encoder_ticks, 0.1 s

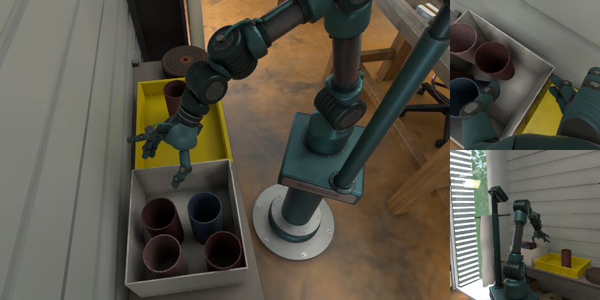R joints -41 13 110 -10 21 75, 444 441 215, 34 50 -79, 87 -48 7, 93, tips 0 -57 144, 35 103 129, 12 55 146, -12 54 147, -35 103 129. Camera 167 773 853, 18 -55 -82, -95 -31 0
1580,2197,3295,1939,2282,2902,93,0,-57,144,35,103,129,12,55,146,-12,54,147,-35,103,129

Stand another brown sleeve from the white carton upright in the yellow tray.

1511,2226,3276,1970,2235,2938,94,0,-57,144,35,102,129,12,55,146,-12,55,147,-35,102,129
